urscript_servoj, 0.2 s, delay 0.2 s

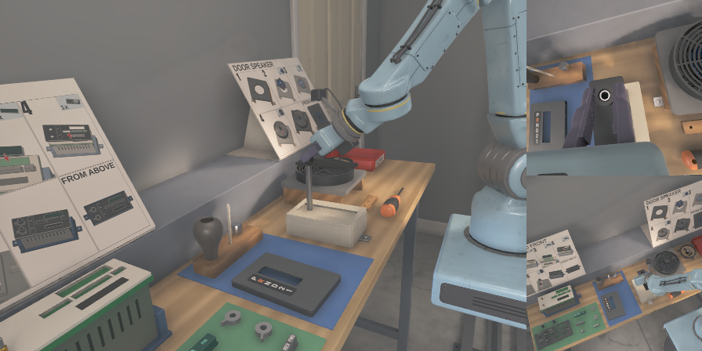R joints -35 6 11 133 -100 41 -68, 438 230 171, 78 0 -63, 0 -100 0, 20. Torso joints 501. Base. Camera 119 919 379, 52 -80 -31, -85 -52 -7
servoj([-0.6083, 0.1099, 0.1955, 2.3132, -1.7512, 0.7095, -1.1936])
rq_move(182)
set_torso([0.501])
set_base([0.000, 0.000, 0.0000])

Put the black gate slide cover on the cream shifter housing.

servoj([-0.6145, 0.2707, 0.1995, 2.4034, -2.1101, 0.7921, -0.8158])
rq_move(217)
